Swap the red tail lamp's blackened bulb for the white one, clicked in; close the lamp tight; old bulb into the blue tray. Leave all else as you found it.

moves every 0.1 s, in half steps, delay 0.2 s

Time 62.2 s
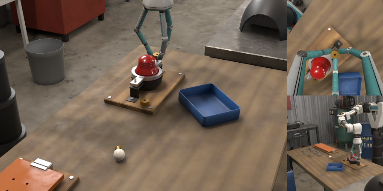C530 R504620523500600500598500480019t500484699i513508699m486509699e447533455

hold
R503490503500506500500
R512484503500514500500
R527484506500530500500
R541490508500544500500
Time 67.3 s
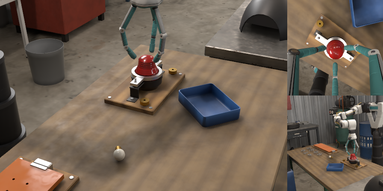C530 R496615506500600500463500407059t500464699i532518700m469518699e440534438

hold
hold
hold
hold
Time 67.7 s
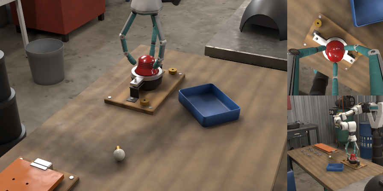C530 R496618506500600500463500407059t500464699i532518700m469518699e440536438

Rt500505500i495497500m504497501
Rt500511500i490494500m509495501
Rt500511500i490494500m510494500
Rt500505499i494496498m506496498
Rt500508498i487493496m512493496
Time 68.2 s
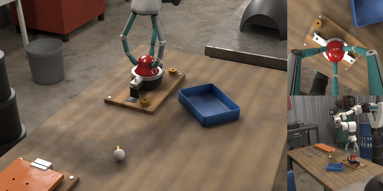C530 R496617506500600500463500407044t500472700i525514700m475515700e440536438

Rt500514495i480489493m520489493
R499488503t500515495i480489493m521489493
R499472503t500514496
R499458503
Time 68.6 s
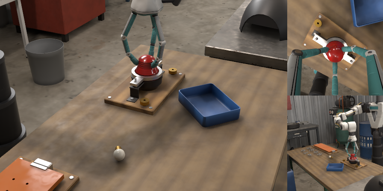C530 R496617506500600500463500407042t500474698i524514699m476514699e440536438

R499448503
R492444497
R483440490500496500500
R462442473500494500500
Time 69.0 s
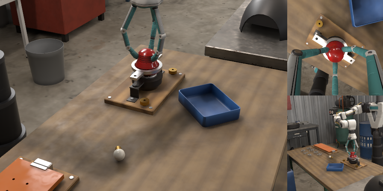C530 R496611506500600500463500407042t500474698i524514699m476514699e440532437

R436450454500490500500
R416464435500488500500
R400480424500486500500
R393498418498484501500
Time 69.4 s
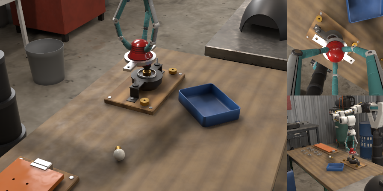C530 R489603500500600500467501405042t500474698i524514699m475514699e436528428

R393514418499484503500
R395534422499484503500
R401550426499484503500
R412568434500484500500
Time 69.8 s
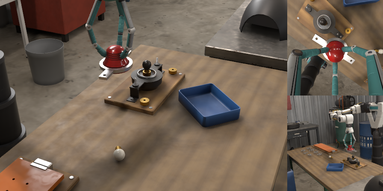C530 R472604486500600500476500403042t500474698i524514699m476514699e423529412

R425586446500484500500
R443592460499486503500
R463588475499488503500
R479572487
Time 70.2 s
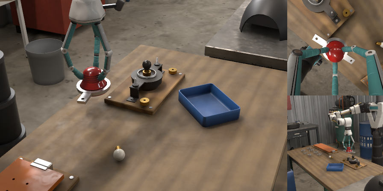C530 R458619476500600500485500401042t500474698i524514699m476514699e410534403

R491552495500494500500
R496536500
R499526503
R499518503
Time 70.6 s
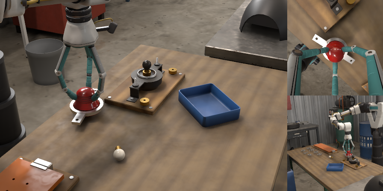C530 R457627474500600500488500401042t500474698i524514699m476514699e407539403

hold
R499504503
hold
hold
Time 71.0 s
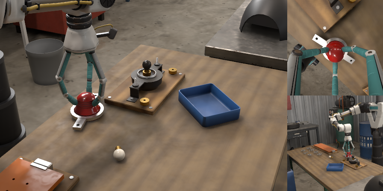C530 R457630474500600501488501401042t500474698i524514699m476514699e407540403

hold
Rt500506498i490494497m511495497
Rt500501500i500500501m500500501
Rt500499500i501501500m499500500
Rt500499500i501501500m499501500
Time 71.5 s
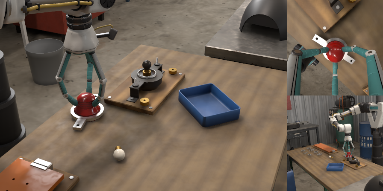C530 R457630474500600500488500401043t500473698i525514699m475514699e407540403

Rt500498500i501501500m499501500
Rt500498500i502501500m498501500
Rt500495501i504502500m497502500
Rm497502500
hold
Rt500498500
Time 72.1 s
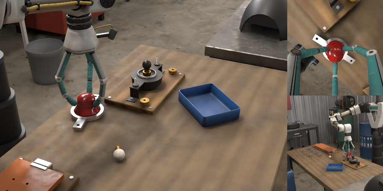C530 R457630474500600500488500401054t500467699i529517700m471517700e407540403

R499488503
R499472503
R500454504499502498500
R502442505499506498500
R514432518500514500500
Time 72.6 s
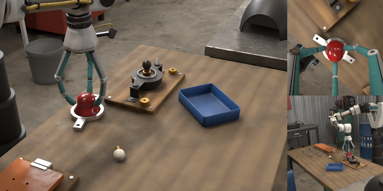C530 R457628474500600500488500401056t500465699i530517699m470517700e407539402

R535426530500522500500
R558428551500528500500
R578436566498534501500
R590450578498536501500
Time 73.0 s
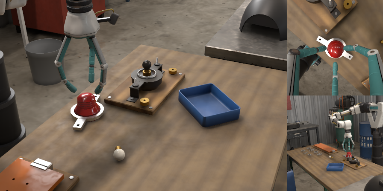C530 R460618477500600501480501402056t500465699i530517699m470517700e412535405

R597462584500536500500
R600474587500536500500
R602484586500536500500
R599494585499536498500
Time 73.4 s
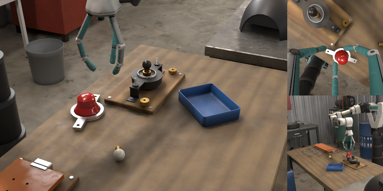C530 R474610488500600500462500408056t500465699i530517699m470517700e426533417

R595504580499534498500
R578516568499530498500
R557530549501524497500
R534532531
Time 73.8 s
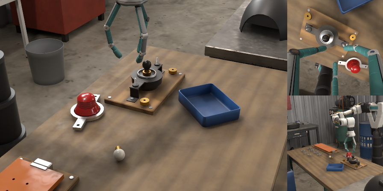C530 R492610503499600500443499418056t500465699i530517699m470517700e438534433

R515522515501508497500
R505510506
hold
hold
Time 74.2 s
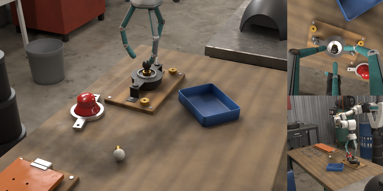C530 R496614506500600500438500422056t500465699i530517699m470517700e440536438

hold
R499512503t500502500i498499500m502498500
R499526503t500508500i493496500m507495500
R497538503t500512500i490494500m510494500
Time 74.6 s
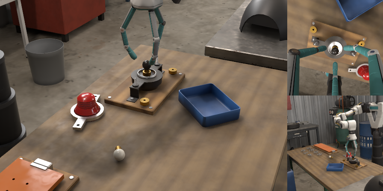C530 R496615506500600500437500422054t500466699i529517700m471516700e439537437

R497540503t500502499i497498499m504498499
R499536503t500507498i490494497m511494497
R499528503t500499500i499500500m501500500
R499518503t500507500i493496499m507496499
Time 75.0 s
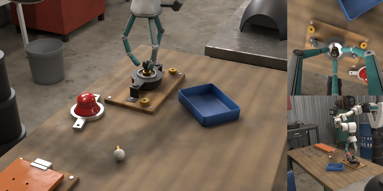C530 R496621506500600500437500422036t500474698i521512698m480511698e439540438

Rt500499502i502501502m497502502
Rt500501500i498499500m502499500
Rt500499500i503502501m497502501
Rt500501500
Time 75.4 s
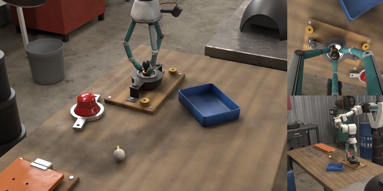C530 R496623506500600500437500422031t500478699i519511699m481511699e439541439

hold
Rt500504500i496498500m504498500
Rt500505500i496498500m504498500
Ri496498500m504498500
Rt500504500i496498500m504498500
Rt500504500i496498500m504498500
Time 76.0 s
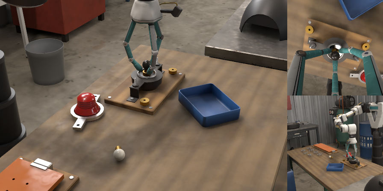C530 R496623506500600500437500422022t500482699i515509699m485509699e439541439

Rt500504500i496498500m504497500
Rt500504500i497498500m504497500
Rt500504500i496497500m504497500
Rt500503499i496498499m504498499
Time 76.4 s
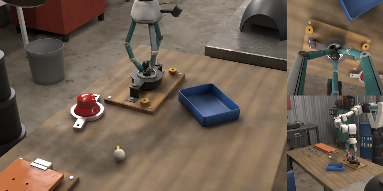C530 R496623506500600500437500422012t500487699i511507699m490506700e439541439

Rt500508496i489494495m511494495
Rt500513495i483490492m517490492
Rt500514495i482489492m519489491
R499494503
R499488503i482490492
R499484503
R499478503
R499472503
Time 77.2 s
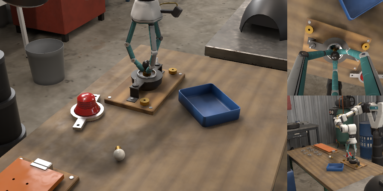C530 R496623506500600500437500422010t500488699i510506699m491505699e439541439

R497476503
R501482502
R505480498501504497500
R517476488502508490500
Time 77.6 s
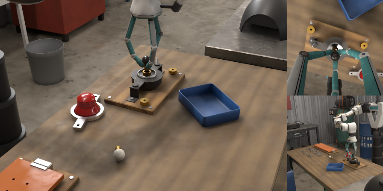C530 R496619506500600500437501422009t500489698i510506699m491506699e439539438

R533474476505516482500
R555478460511522475500
R575484447515530469500
R590490436519534463500
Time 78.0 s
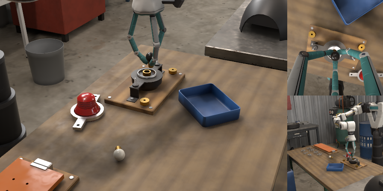C530 R503616502510599504431510428009t500489698i510506699m491506699e437537434

R601496431521536460500
R603502428525538458500
R605510427528538459500
R602520428530536460500
